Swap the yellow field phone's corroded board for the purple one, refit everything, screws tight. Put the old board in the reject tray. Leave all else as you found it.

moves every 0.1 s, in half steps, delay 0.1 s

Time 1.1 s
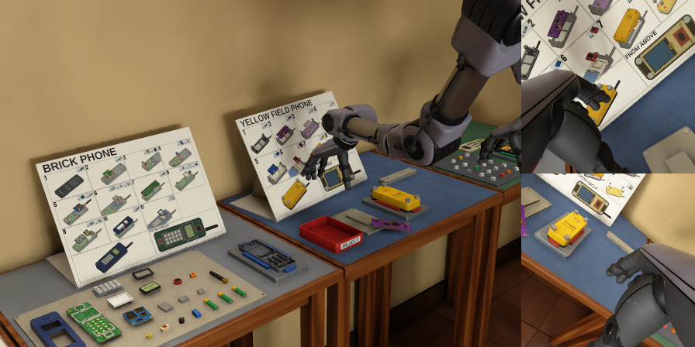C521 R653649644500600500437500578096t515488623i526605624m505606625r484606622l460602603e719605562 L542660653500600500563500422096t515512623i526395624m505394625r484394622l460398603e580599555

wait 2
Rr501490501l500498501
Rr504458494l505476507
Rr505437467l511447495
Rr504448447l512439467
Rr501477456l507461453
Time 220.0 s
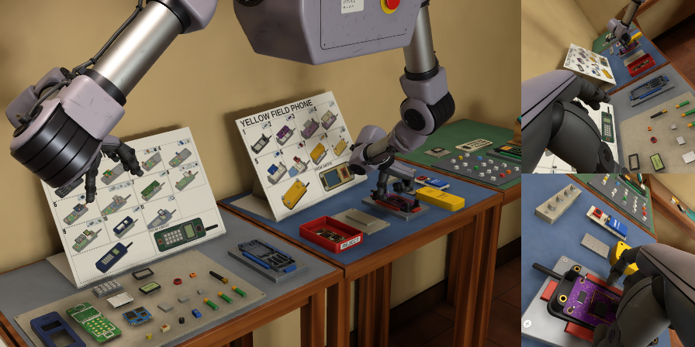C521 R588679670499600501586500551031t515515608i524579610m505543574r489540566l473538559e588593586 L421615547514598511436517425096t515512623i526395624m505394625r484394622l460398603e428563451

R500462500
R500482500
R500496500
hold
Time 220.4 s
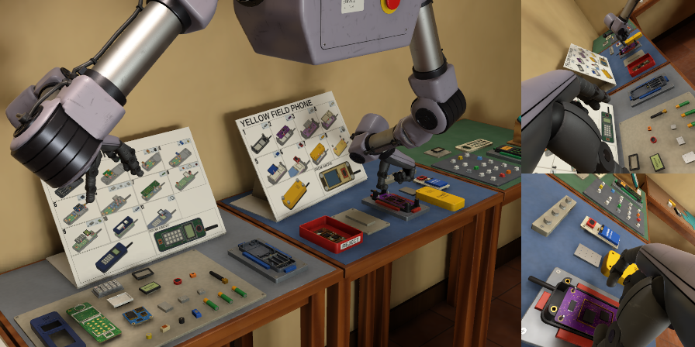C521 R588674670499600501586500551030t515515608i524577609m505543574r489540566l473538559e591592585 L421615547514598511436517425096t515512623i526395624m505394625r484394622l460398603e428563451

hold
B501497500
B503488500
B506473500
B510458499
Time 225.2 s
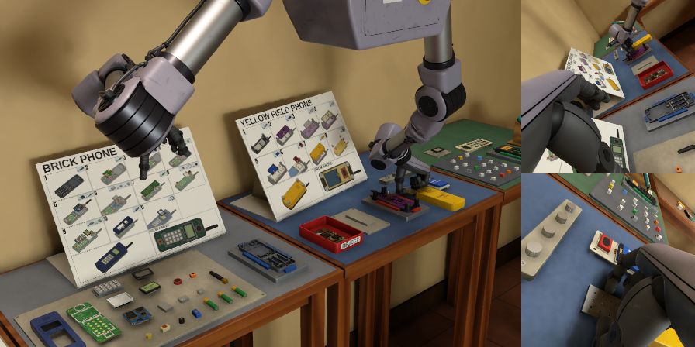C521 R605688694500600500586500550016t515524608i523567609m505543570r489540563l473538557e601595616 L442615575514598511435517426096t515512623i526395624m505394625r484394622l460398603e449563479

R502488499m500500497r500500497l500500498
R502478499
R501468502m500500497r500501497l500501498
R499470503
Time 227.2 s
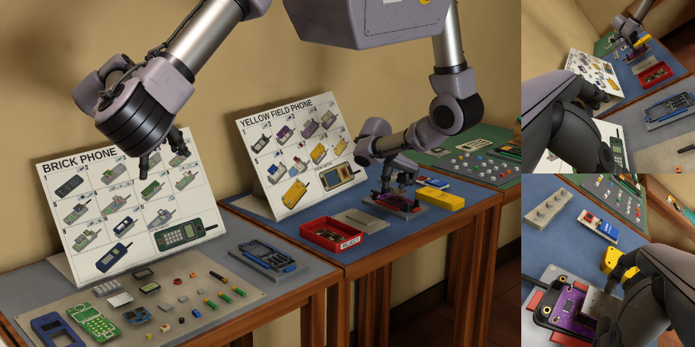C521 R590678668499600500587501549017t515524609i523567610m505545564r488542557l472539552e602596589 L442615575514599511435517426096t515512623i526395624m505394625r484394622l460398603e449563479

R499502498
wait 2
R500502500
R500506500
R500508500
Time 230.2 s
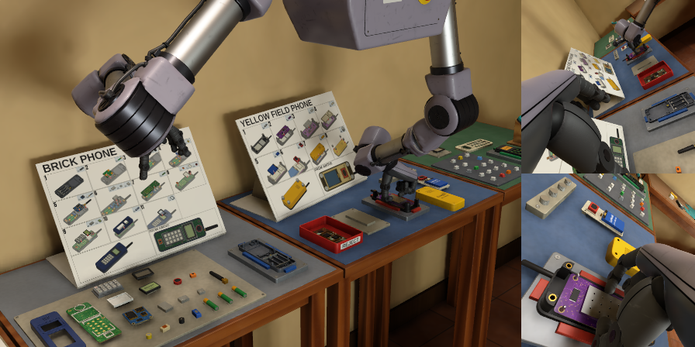C521 R590683668499600500587501549018t515523609i523567610m505545564r488542557l472539552e600596591 L442615575514599511435517426096t515512623i526395624m505394625r484394622l460398603e449563479

Rt500494500i501507500m500499506r500499505l500499504
Rt500496500m500500506r500498506l500498505
Rm500500506r500499505l500499504
Rm500500504r500499504l500499503
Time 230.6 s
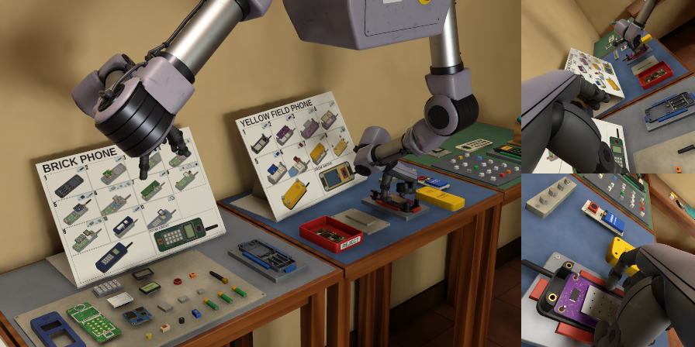C521 R590683668499600500587501549025t515518609i523573610m505544569r489541562l473538556e600596591 L442615575514599511435517426096t515512623i526395624m505394625r484394622l460398603e449563479

R500496500m500500503l500500502
R503474503
R511450511m500500501r500500501
R534454538501498502500
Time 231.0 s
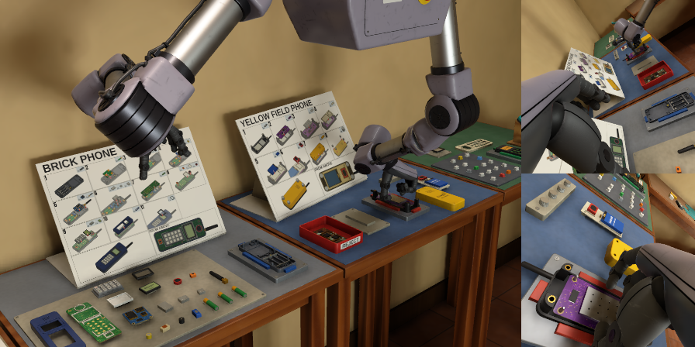C521 R590681668499600500587501549026t515518609i523574610m505544573r489540565l473538559e601596590 L442615575514599511435517426096t515512623i526395624m505394625r484394622l460398603e449563479

R557474567503498501500
R573490584503498501500
R574496588503498501500
R574498588503498501500
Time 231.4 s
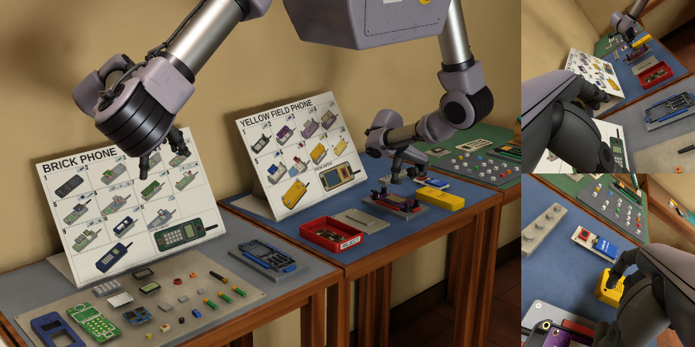C521 R603674683497600501586502551026t515518609i523574610m505544574r489540566l473538559e614593603 L442615575514598511435517426096t515512623i526395624m505394625r484394622l460398603e449563479

R574500586503500503500
R575500583505500502500
R571504580504498500500
R550522557
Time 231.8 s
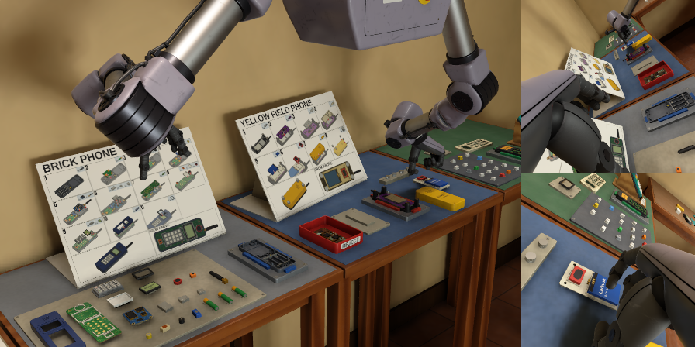C521 R619674702496600504586502551026t515518609i523574610m505544574r489540566l473538559e618589618 L442615575514598511435517426096t515512623i526395624m505394625r484394622l460398603e449563479

R525538528
R504534505
hold
R499502498
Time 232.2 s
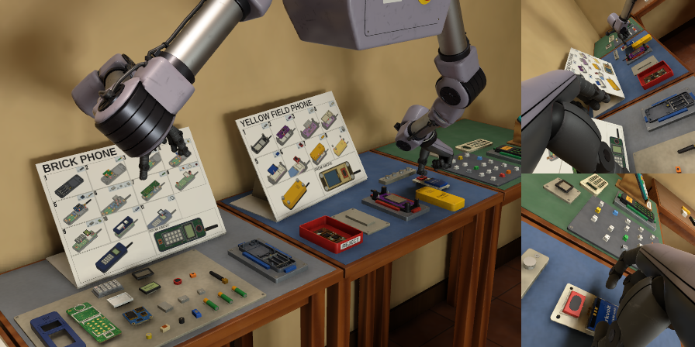C521 R624680708496600504586502552026t515518609i523575610m505544574r489540566l473538559e614589623 L442615575513599511435517426096t515512623i526395624m505394625r484394622l460398603e449563479

hold
hold
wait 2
R497500499
hold
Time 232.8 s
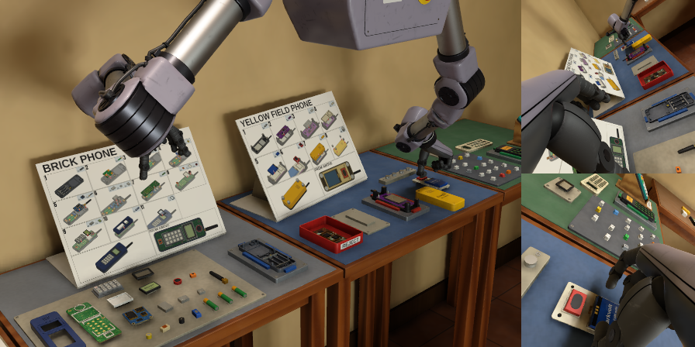C521 R624680708496600505585501552026t515518609i523575610m505544574r489540566l473538559e613589623 L442615575514599511435517426096t515512623i526395624m505394625r484394622l460398603e449563479

hold
hold
R502508499t500497500i500503500
R502518499503502501500t500494503i500506503
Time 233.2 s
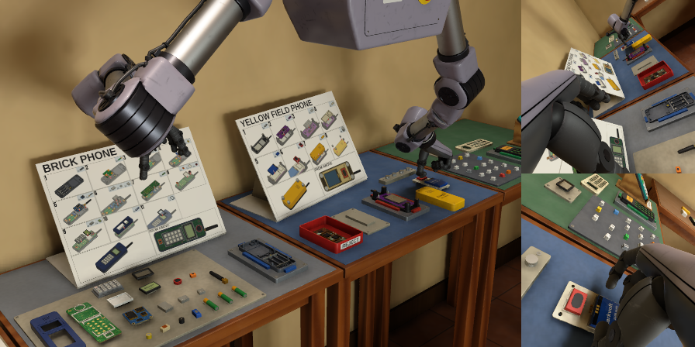C521 R624681708496600505585501552027t515518609i523575610m505544574r489540566l473538559e613589623 L442615575514598511435517426096t515512623i526395624m505394625r484394622l460398603e449563479

R503524501
R500524500500502500500i500503503
R500520500t500499501
R500514500
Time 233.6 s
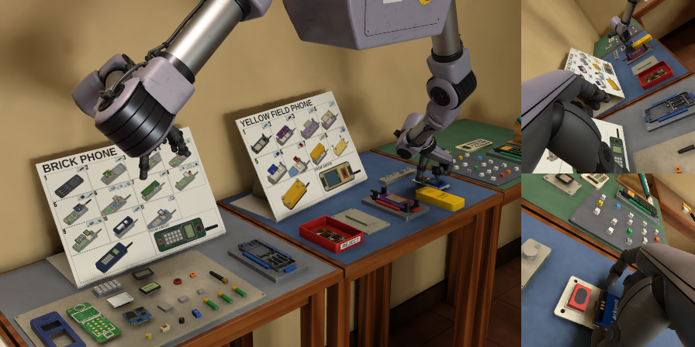C521 R624685708496600505586501551035t515512612i524580613m505544574r489540566l473538559e609590625 L442615575514599511435517426096t515512623i526395624m505394625r484394622l460398603e449563479

R500508500
R500508500
hold
hold
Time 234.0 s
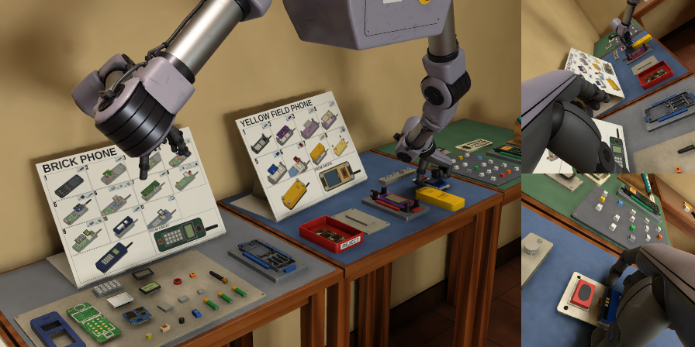C521 R624688708496600505586501551035t515512612i524580614m505544574r489540566l473538559e606590627 L442615575514599511435517426096t515512623i526395624m505394625r484394622l460398603e449563479

hold
Rt500504496i500497496
Rt500505496i499495496
Rt500505497
Rt500504499i499496499
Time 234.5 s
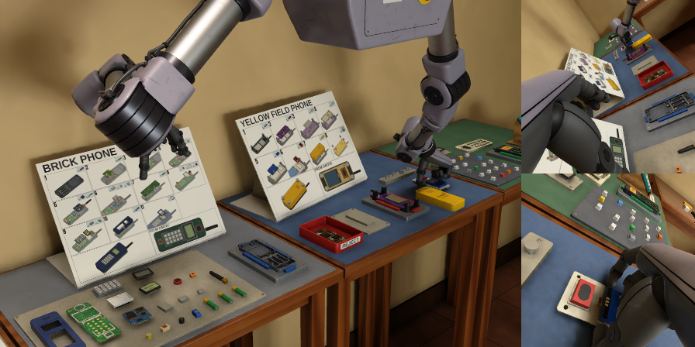C521 R624688708496600505586501551029t515516609i524577610m505544574r489540566l473538559e606590627 L442615575514599511435517426096t515512623i526395624m505394625r484394622l460398603e449563479

Rt500504500i500499500
Ri500497499r500500499
Rt501507499i500495499m500500497r500500497l500500498
Ri500494498
R500502500m500500497r500500497l500500497
Rm500500497r500500497
R500504500t501507499m500500497l500500498
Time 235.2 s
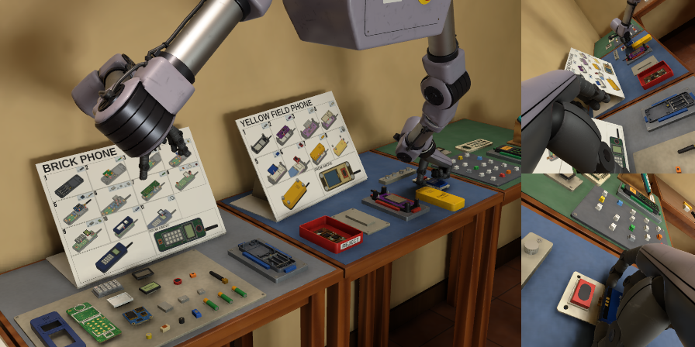C521 R624688708496600505586501551028t515517609i524576610m505544571r489540563l473538557e606590627 L442615575514599511435517426096t515512623i526395624m505394625r484394622l460398603e449563479

Rm500500497r500500497l500500498
hold
Rm500500497r500501497l500501498
hold
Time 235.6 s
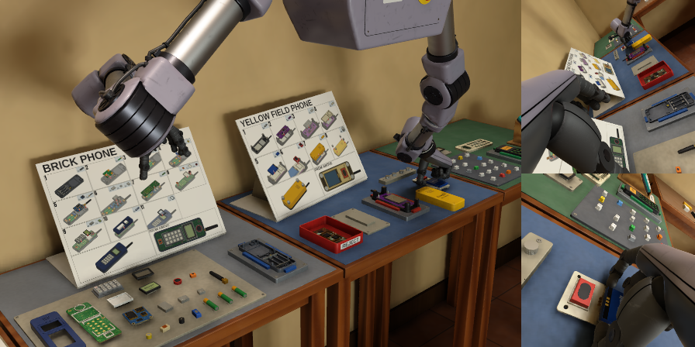C521 R624688708496600505586501551028t515517609i524576609m505544567r489540559l473538554e606590627 L442615575514598511435517426096t515512623i526395624m505394625r484394622l460398603e449563479

Rm500500497r500501498l500501498
hold
Rm500501498r500501499l500501498
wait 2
R499500498m500501499r500501499l500501499
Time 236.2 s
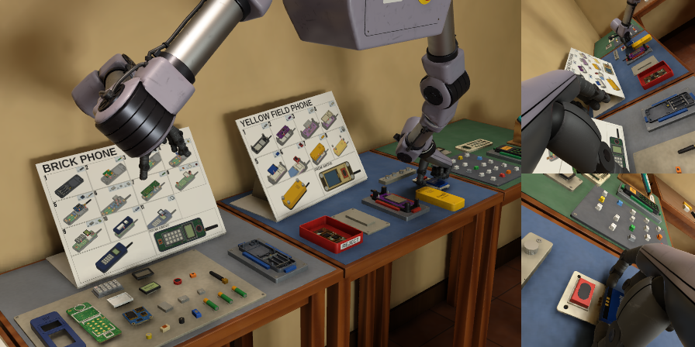C521 R624688708496600505586501551028t515517609i524576609m505545563r488542557l472540551e606590627 L442615575514598511435517426096t515512623i526395624m505394625r484394622l460398603e449563479

R499494498
R500486500
R501480502
R501476502
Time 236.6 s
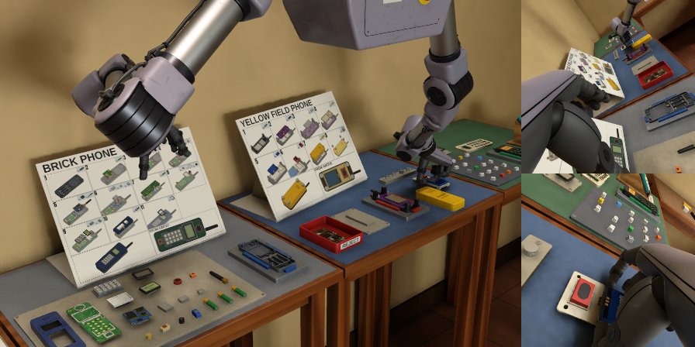C521 R624685708496600505586501550028t515518609i524576610m505545563r488543556l472540550e609590625 L442615575514598511435517426096t515512623i526395624m505394625r484394622l460398603e449563479

R500474500
R500478500
R500490500
hold
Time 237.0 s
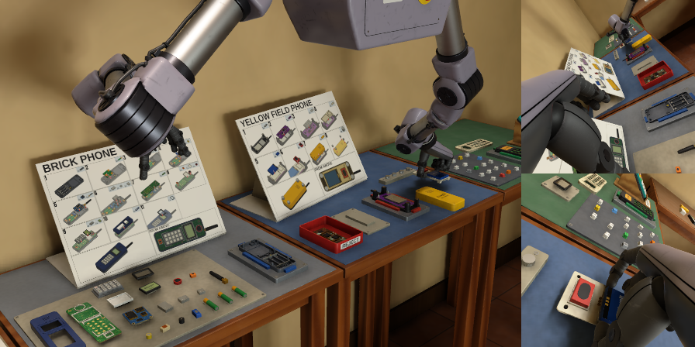C521 R624681708496600505586501551028t515518609i524576610m505545563r488543556l472540550e613589623 L442615575514598511435517426096t515512623i526395624m505394625r484394622l460398603e449563479

hold
R496480495
R487462484
R469470463
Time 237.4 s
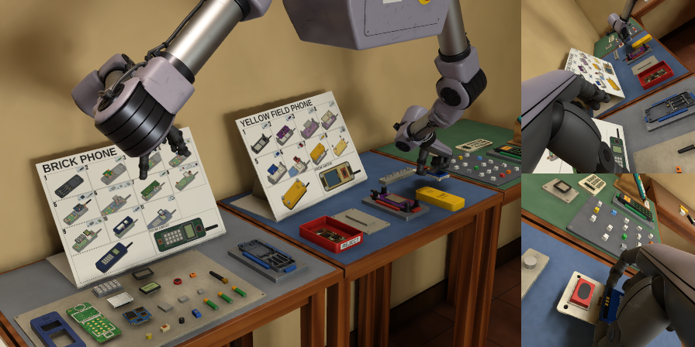C521 R623678707496600505586501551028t515518609i524576610m505545563r488543556l472540550e614589622 L442615575514598511435517426096t515512623i526395624m505394625r484394622l460398603e449563479

R450490445
R440502436
R441502434
R443500437
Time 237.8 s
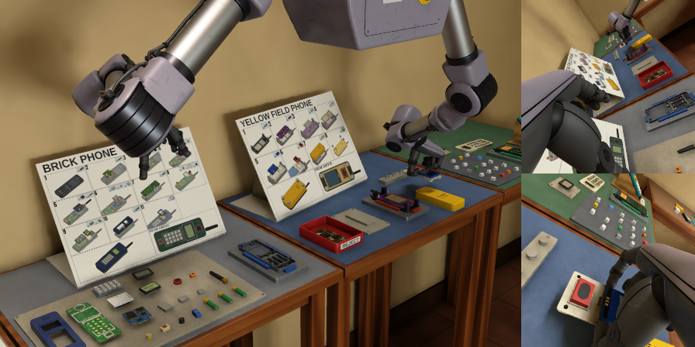C521 R611675693496600505586501551028t515518609i524576610m505545563r488543556l472540550e616591608 L442615575514599511435517426096t515512623i526395624m505394625r484394622l460398603e449563479

R443500437
R439502435501498502500
R441502434
R442502436
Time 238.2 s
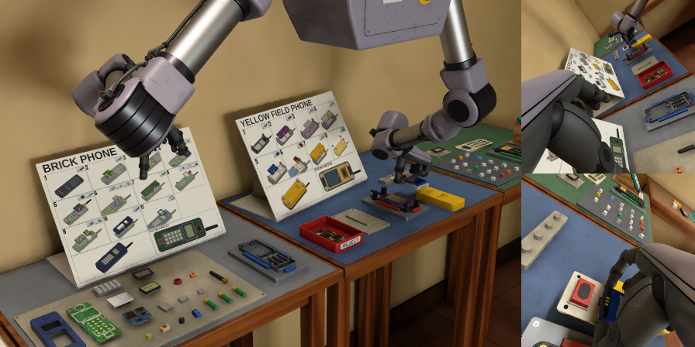C521 R598675679496600506586501551028t515518609i524576610m505545563r488543556l472540550e610594595 L442615575514599511435517426096t515512623i526395624m505394625r484394622l460398603e449563479

R446502440
R459510455
R476518473
R489514489
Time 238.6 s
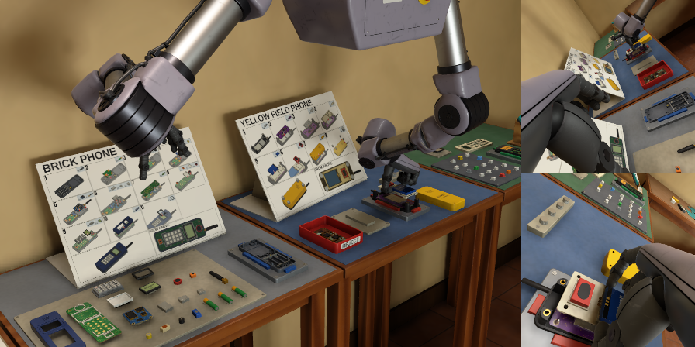C521 R590677669496600506586501551028t515518609i524576610m505545563r488543556l472540550e605595587 L442615574513599511435517426096t515512623i526395624m505394625r484394622l460398603e449563479

hold
hold
hold
hold
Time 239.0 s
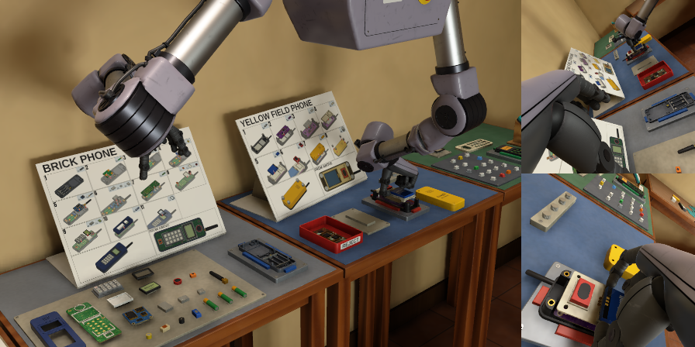C521 R589678668495600506586501551028t515518609i524576610m505545563r488543556l472540550e603595587 L442615575514599511435517426096t515512623i526395624m505394625r484394622l460398603e449563479

hold
R503504501
R503508501498500501500
R501510502
R498508501
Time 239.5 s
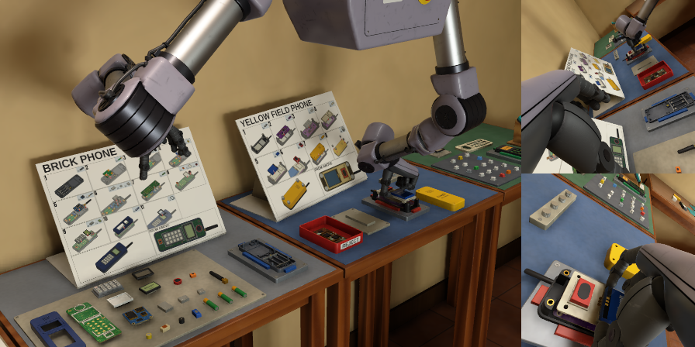C521 R589679668495600505586502551028t515518609i524576610m505545563r488543556l472540550e603595587 L442615575514599511435517426096t515512623i526395624m505394625r484394622l460398603e449563479

R500508500
R500510500
R501510502
R500508500
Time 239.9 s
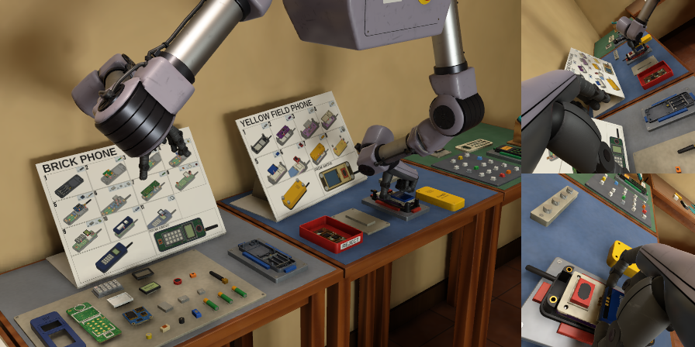C521 R589682669495600505586502551028t515518609i524576610m505545563r488543556l472540550e602595588 L442615575514599511435517426096t515512623i526395624m505394625r484394622l460398603e449563479

R502506499
hold
R500500500
hold
hold
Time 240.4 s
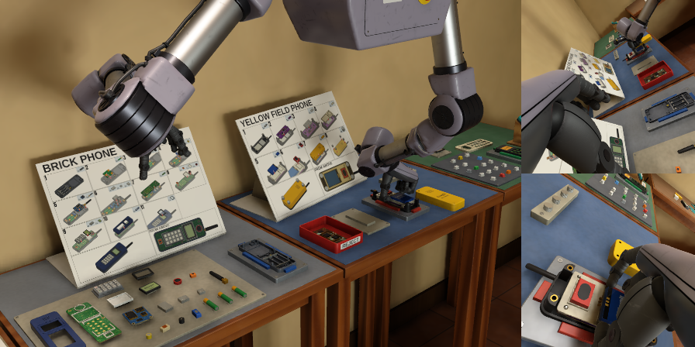C521 R589682669495600505586502551028t515518609i524576609m505545563r488543556l472540550e602595588 L442615575514598511435517426096t515512623i526395624m505394625r484394622l460398603e449563479

hold
hold
Rt501508498i499495500
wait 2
Rt501504499i500497499
Rt501500500i500499499
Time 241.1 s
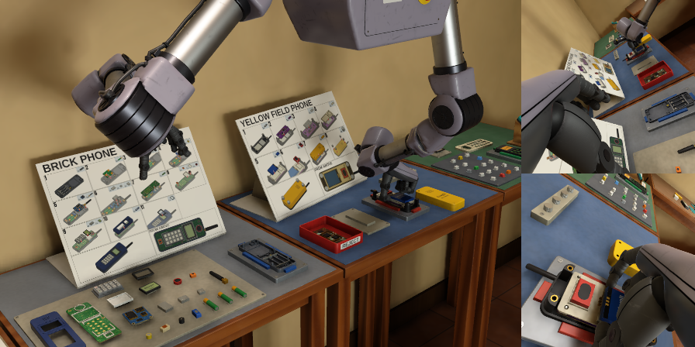C521 R589682669495600505586502551028t515518609i524576610m505545563r488543556l472540550e602595588 L442615575514599511435517426096t515512623i526395624m505394625r484394622l460398603e449563479

Rt500499500i500500499
Rt500499500i500501500
Rt500498500i500502501
Rt500498500i500502502
Rt500495504i500504505m500499502r500499502l500499501
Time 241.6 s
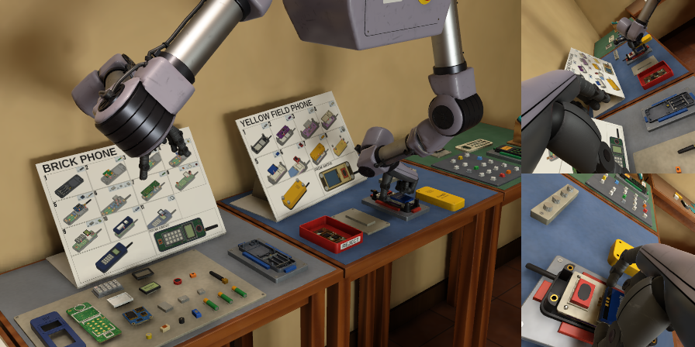C521 R589682669495600505586502551031t515516609i524578610m505545563r488543556l472540550e602595589 L442615575514598511435517426096t515512623i526395624m505394625r484394622l460398603e449563479

Rt500496503i500502503m500499505r500499505l500499504
Rm500500506r500499505l500499504
Rm500500506r500499506l500499505
R502488499m500500506r500499505l500499504
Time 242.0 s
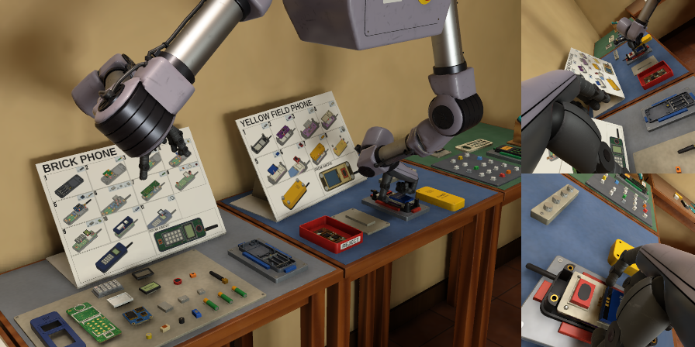C521 R589682669495600505586502551035t515512612i524580613m505545568r488541561l473539554e602595589 L442615575514599511435517426096t515512623i526395624m505394625r484394622l460398603e449563479

R504466500m500499505r500499504l500499504
R523456503t500501500l500499503
R554466510497500499500m500499502r500500501
R584480514496500495500r500500501
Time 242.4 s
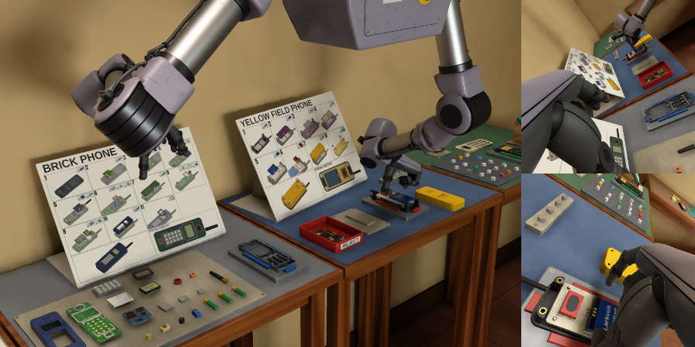C521 R595675669495600504586502551034t515513612i524580613m505544574r489540565l473538559e609593587 L442615575514599511435517426096t515512623i526395624m505394625r484394622l460398603e449563479

R597492517496500495500
R594498516496498495500
R596500516496498495500
R582508513497500497500
